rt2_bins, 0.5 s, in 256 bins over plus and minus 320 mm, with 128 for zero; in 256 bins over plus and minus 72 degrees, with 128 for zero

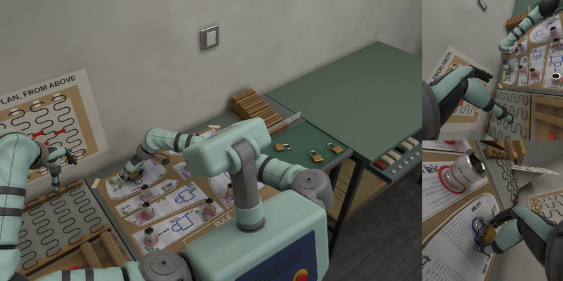R 687 105 814, 34 2 -94, -6 100 0, 50, tips 13 8 104, 17 71 106, 3 70 105. L 466 330 1141, 0 0 -100, -77 64 0, 81, tips 13 10 103, 18 -89 104, 3 -90 105. Base. Camera -291 334 1800, 65 -39 -65, -53 -84 -3

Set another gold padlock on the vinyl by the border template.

0 128 128 138 128 128 128 88 128 128 128 128 128 128 128 128 128 128 128 128 128 128 128 0 128 128 128 128 128 128 128 128 128 128 128 128
